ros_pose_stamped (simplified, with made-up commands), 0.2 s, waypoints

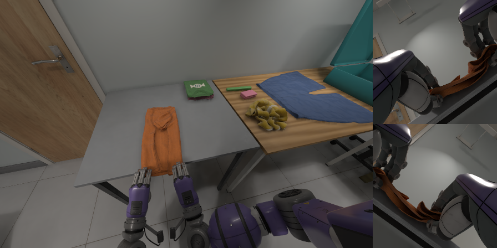R 387 -20 787, 93 5 -36, 36 12 93, 6, tips 16 39 122, 21 58 124, 4 61 124, -12 58 122. L 389 93 788, 92 -12 -36, -34 15 -93, 4, tips 16 -41 122, 21 -60 124, 4 -62 124, -13 -59 122. Base. Head -11 47. Camera 174 -16 1283, 67 -14 -73, -20 -98 0
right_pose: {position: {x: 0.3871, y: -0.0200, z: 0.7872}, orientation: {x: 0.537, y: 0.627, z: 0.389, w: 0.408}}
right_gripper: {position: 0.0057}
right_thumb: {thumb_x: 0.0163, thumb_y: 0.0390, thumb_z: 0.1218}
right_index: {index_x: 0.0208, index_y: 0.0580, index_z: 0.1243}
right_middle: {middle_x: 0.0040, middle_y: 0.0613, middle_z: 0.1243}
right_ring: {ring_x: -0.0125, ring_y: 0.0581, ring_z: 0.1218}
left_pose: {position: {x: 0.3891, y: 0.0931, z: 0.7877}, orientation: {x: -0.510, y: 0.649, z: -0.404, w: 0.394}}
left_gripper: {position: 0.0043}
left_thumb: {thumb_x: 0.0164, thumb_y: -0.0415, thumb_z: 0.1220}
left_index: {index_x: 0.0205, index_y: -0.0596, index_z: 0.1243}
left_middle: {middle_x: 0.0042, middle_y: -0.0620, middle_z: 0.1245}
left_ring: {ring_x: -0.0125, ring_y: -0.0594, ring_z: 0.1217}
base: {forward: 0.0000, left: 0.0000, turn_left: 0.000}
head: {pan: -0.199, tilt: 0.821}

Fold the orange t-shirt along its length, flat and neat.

right_pose: {position: {x: 0.3871, y: -0.0200, z: 0.7892}, orientation: {x: 0.537, y: 0.628, z: 0.389, w: 0.407}}
right_gripper: {position: 0.0000}
right_thumb: {thumb_x: 0.0163, thumb_y: 0.0421, thumb_z: 0.1208}
right_index: {index_x: 0.0207, index_y: 0.0554, index_z: 0.1233}
right_middle: {middle_x: 0.0040, middle_y: 0.0599, middle_z: 0.1242}
right_ring: {ring_x: -0.0125, ring_y: 0.0569, ring_z: 0.1218}
left_pose: {position: {x: 0.3898, y: 0.0929, z: 0.7891}, orientation: {x: -0.509, y: 0.650, z: -0.404, w: 0.394}}
left_gripper: {position: 0.0000}
left_thumb: {thumb_x: 0.0164, thumb_y: -0.0442, thumb_z: 0.1210}
left_index: {index_x: 0.0205, index_y: -0.0558, index_z: 0.1235}
left_middle: {middle_x: 0.0042, middle_y: -0.0612, middle_z: 0.1244}
left_ring: {ring_x: -0.0125, ring_y: -0.0574, ring_z: 0.1217}
head: {pan: -0.197, tilt: 0.821}
